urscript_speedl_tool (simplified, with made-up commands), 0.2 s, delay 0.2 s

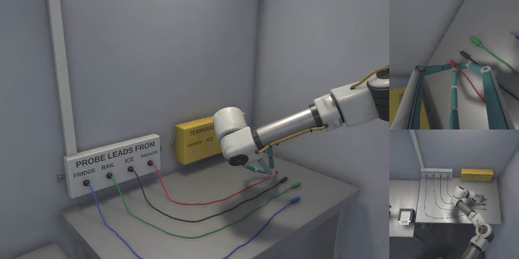R 234 464 983, 50 67 55, -45 74 -50, 12, tips 0 -12 199, 11 7 200, -11 7 200. Base. Camera 1395, 0 32 95, 100 0 0

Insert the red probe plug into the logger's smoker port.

speedl(in_tool([0.000, 0.019, 0.025, 0.00, 0.00, 0.00]), a=5)
rq_move(237)
set_thumb([0.000, 0.000, 0.000])
set_index([0.000, 0.000, 0.000])
set_middle([0.000, 0.000, 0.000])
set_base([0.000, 0.000, 0.00])
